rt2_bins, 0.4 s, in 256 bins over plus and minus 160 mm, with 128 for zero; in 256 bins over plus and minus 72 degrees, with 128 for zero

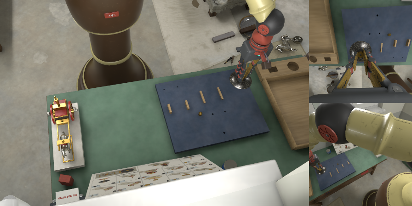R 621 434 185, 0 1 -100, -2 -100 -1, 19. Camera 1151 -96 1126, -46 16 -88, 26 97 4

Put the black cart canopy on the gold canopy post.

0 122 65 172 128 128 112 239
